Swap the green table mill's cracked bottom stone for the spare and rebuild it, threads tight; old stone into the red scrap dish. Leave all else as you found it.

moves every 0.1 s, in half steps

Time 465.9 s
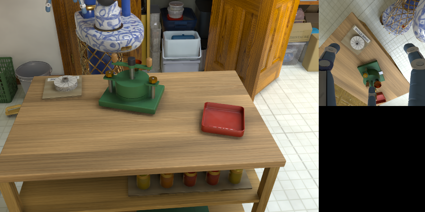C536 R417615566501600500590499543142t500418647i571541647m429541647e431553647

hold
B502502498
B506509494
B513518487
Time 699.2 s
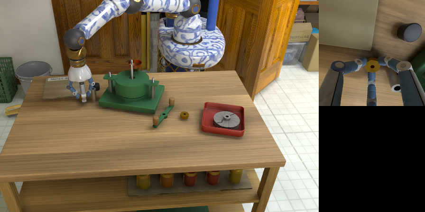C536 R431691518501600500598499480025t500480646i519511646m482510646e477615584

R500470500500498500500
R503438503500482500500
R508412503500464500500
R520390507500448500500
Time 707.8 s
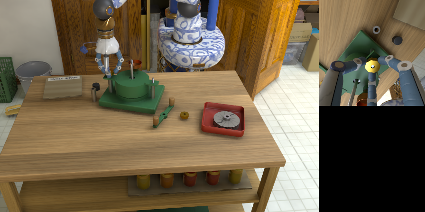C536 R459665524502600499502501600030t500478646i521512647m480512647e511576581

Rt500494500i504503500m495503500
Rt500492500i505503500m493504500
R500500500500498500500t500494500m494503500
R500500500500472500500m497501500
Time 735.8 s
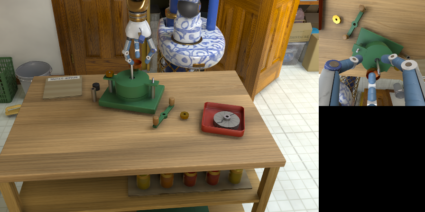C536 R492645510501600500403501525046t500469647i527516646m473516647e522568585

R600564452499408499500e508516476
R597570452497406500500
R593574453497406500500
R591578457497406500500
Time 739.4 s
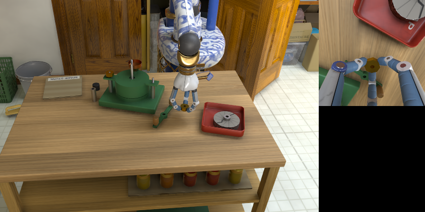C536 R532681493502600499482499402026t500480646i519512646m483511646e525585567

R488434508500396500500
R484434512500386500500
R478436515499384501500
R474440519500382503500
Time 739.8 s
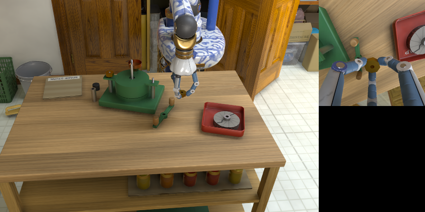C536 R528667495502600499561498421026t500480646i519512646m483511646e519580573

R469444523501384501500
R465450527501384501500e457488533
R460456531500384500500
R455460533500384500500i475483484m524483484
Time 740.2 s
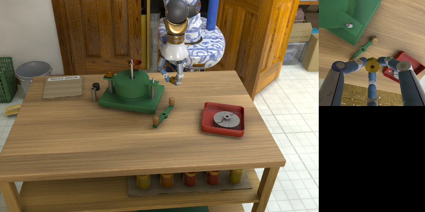C536 R520656501502600499600498495026t500480646i519512646m483511646e511577580

R452466536501384501500
R450476537501384501500
R449482539501384501500
R449490539500392500500e453506540
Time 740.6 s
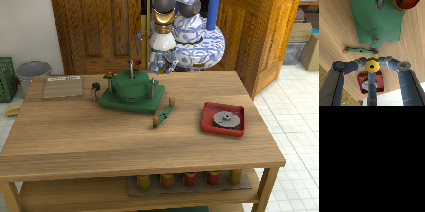C536 R509651509501600499570500571026t500480646i519511646m482511646e502575589

R452498536500404500500e453510538
R459510529500434500500
R474516519500468500500
R487514509500488500500
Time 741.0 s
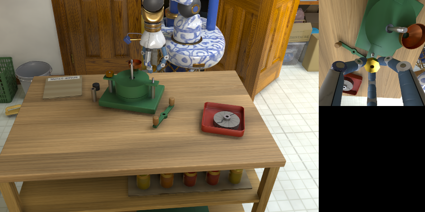C536 R501653514502600499536500593026t500480646i519511646m482511646e494577595

hold
hold
hold
R504510502i476482484
R507522502
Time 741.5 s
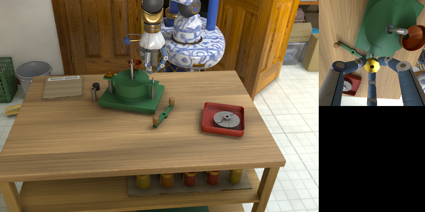C536 R501655514502600499535500594026t500480646i519511646m482511646e494577595

R506530500
R503532500
R500524500
R500514500
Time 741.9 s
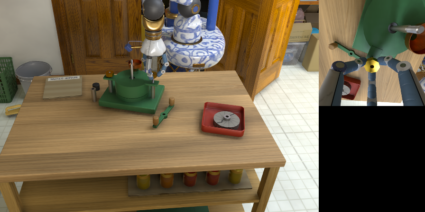C536 R502661514502600499535500594026t500480646i519511646m482511646e493578594

R500506500
hold
hold
hold
R500502500
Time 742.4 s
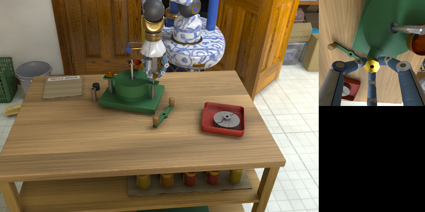C536 R502662514502600499535500594026t500480646i519511646m482511646e493579594

R500506500
R500510500
R500510500
R500510500m523482484
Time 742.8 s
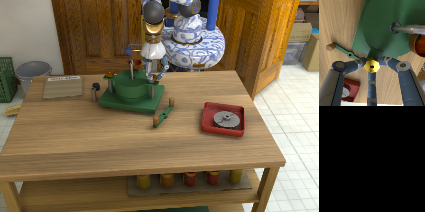C536 R502664514502600499535500594026t500480646i519511646m482511646e493579593

R500510500
R500508500
R500500500
hold
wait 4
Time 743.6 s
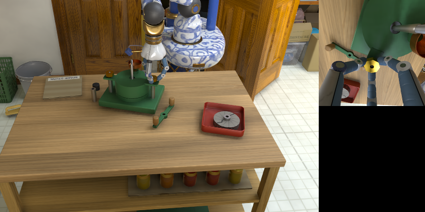C536 R502665514502600499535500594026t500479646i519511646m482510646e492579593

R500500500501534499500
R500500500501572499500
R500500500500598500500
R499500501500612500500
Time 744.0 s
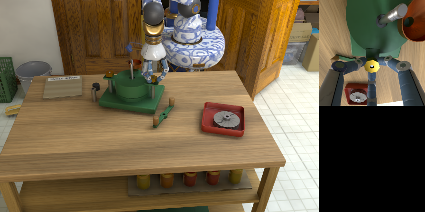C536 R502665514502600499572499569026t500479646i519511646m482510646e496577593

R500500503501620499500
R500500503501622499500
R500500503501622499500t500523488i478483485e527486494
R500500503501620499500
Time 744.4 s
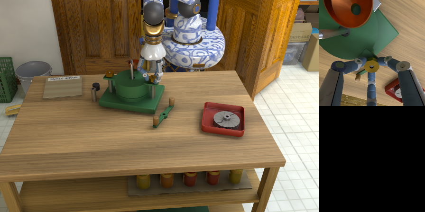C536 R502665514502600499599498488026t500479647i518510646m482509646e503573591

R501500504501620499500
R501498504501620499500
R503498503501620499500
R504498504501622499500
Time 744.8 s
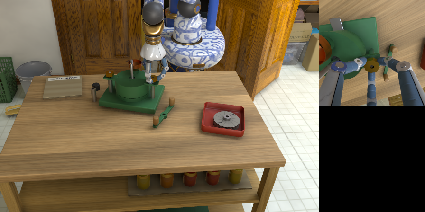C536 R502665514502600499553498415026t500479646i518511646m481510646e510570590

R504498504501622499500
R504498504501620499500e522492494
R506498503501620499500
R506498503501620499500i479481485
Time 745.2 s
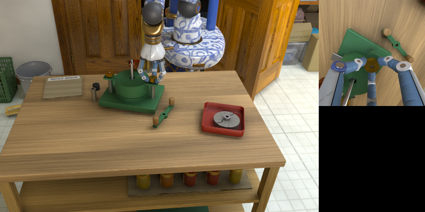C536 R502665514502600499467500405026t500479646i518511646m481510646e515568588

R506498503501620499500
R507498502501622499500
R506498500501622499500
R506498500501620499500
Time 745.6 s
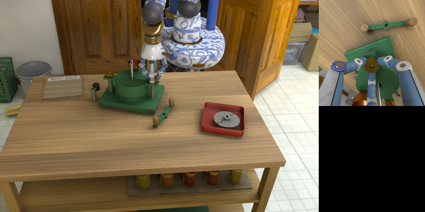C536 R502665514502600500406502466026t500479646i519511646m482510646e521567586

R506498500501620499500
R507498499501622499500e520500492
R506498497501620499500
R504498499501616499500t500517492i482486490m518486489
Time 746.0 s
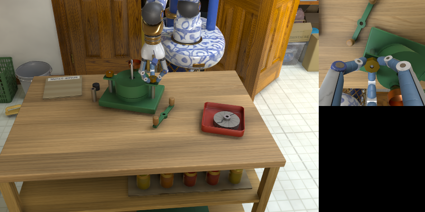C536 R502665514502600499415502552026t500479646i519511646m482510646e525567585

R504498499501598501500t500506497i494495497m507495497
R503498497501574501500t500499500i501500500m499500500
R503500497500540500500t500499500i501500500m499500500
Rt500498500i501500500m498500500
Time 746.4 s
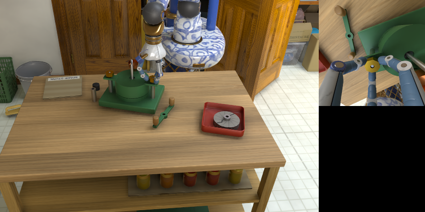C536 R502665514501600499455501589030t500478646i521512647m480512647e529567584

Rt500498500i501500500
Rt500494500i504502499m495502499
Rt500493500i506503499m493503499
Ri506503499m494503500
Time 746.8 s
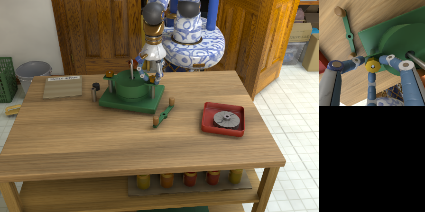C536 R502665514501600499455501590039t500473646i524514646m476513646e529568583

Ri502502500m497502500
R500498500500482500500
R500498500500448500500
R499500501500418500500i499499500
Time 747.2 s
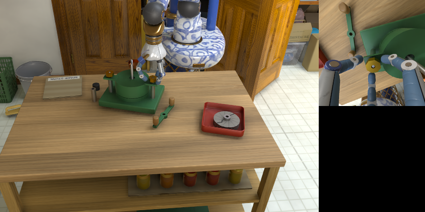C536 R502665514502600499441501580045t500470646i527516646m474515646e528567584

R499500501500396500500
R501500501499384501500e473500512
R500498500497378500500
R499498501499380499500
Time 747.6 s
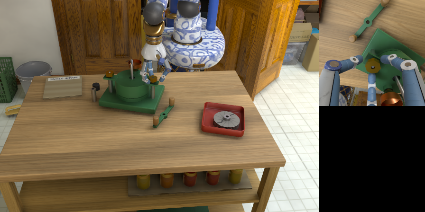C536 R502665514502600499401502511044t500470646i526515646m474515646e523567586

R500500500500380500500
R500500500499380501500
R500500500499380501500
R500500500500380500500
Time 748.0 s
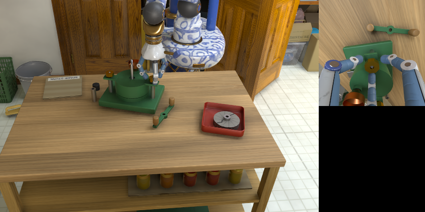C536 R502665514501600499429500430044t500470646i526515646m474515646e519568587

R500500500500380500500e468506510
R500498500500378500500
R499498501499380501500
R500500500500380500500
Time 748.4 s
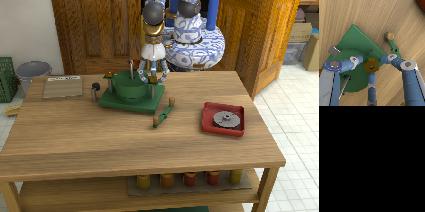C536 R502665514501600499510499400044t500470646i526515646m474515646e513569589

R500500500500378500500
R500500500500380500500
R501500501500382500500e466512510
R500500500500382500500
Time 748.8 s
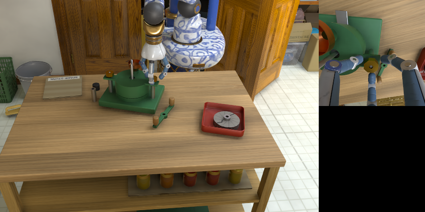C536 R502665514502600500584499445044t500470646i526515646m474515646e506571590

R499500501499378499500
R500500500499380499500
R500500500499380501500
R500500500499378501500t500505500i496498500m504498500
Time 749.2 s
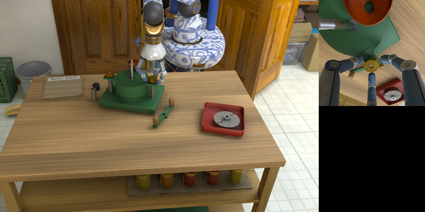C536 R502665514502600500595498531044t500470646i526515646m474515646e500574592

R501500501500380500500e463524507
R500500500500392500500t500505500m504498500
R499500499500414500500t500505500i496498500m504498500
R501500499500444500500t500499500m504498500
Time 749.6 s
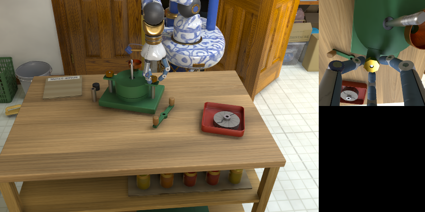C536 R502665514502600500546499589034t500476647i522513646m478513646e493579593

R500500500500474500500t500498500i497498500m504498500
Ri499499500m504498500
Ri501500500m504497500
Rt500504499i497498499m503498499
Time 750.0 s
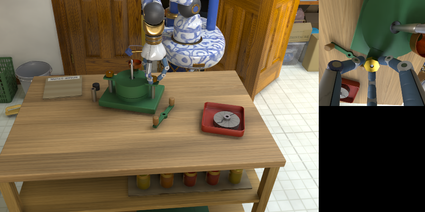C536 R502665514502600500535499594032t500474647i521512646m481511647e493580593

R500500500t500509497i489494496m510494495
R500500500500518500500t500514495i483490492m516491491
R500500500500552500500t500510496i485492493m514492492
R500498500500584500500t500507497i489494495m511493494
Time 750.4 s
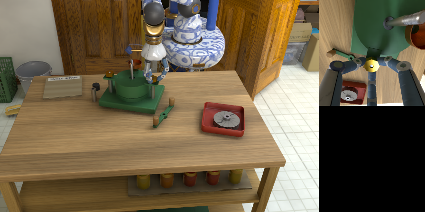C536 R502665514502600500557499582027t500478646i518511646m482511646e494578593

R500498500500606500500t500508496i488493494
R500498500500616500500t500510496i487492493m513492493
R500498500500620500500t500511495i485491492m515492492e529482496
R499498501500620500500t500512495m516491491
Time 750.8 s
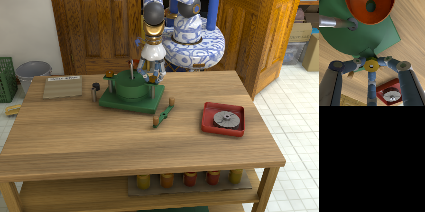C536 R502665514502600499599498511027t500477645i518511646m482510646e500574592

R500498503500622500500
R500498503501622499500
R500496503501622499500
R500496503501622499500
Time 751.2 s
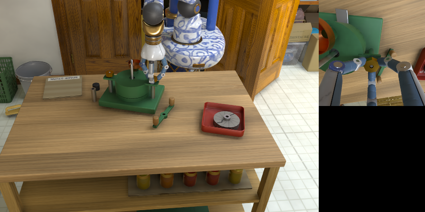C536 R502665514502600499570498429026t500478645i517511646m482510646e507571590

R503496503500620500500
R503496503501620499500e524492494
R503496503501620499500
R503496503501622499500
